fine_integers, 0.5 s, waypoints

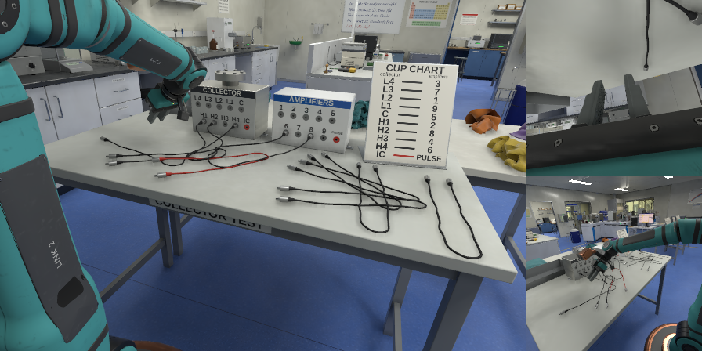R 620 204 101, 24 66 -71, -95 32 -2, 27. Camera -182 -386 364, 86 26 -43, 30 -95 3
61965,20409,10141,-14221,19776,5667,2664

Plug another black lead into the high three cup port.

53817,23053,9152,-19438,14907,9206,2664
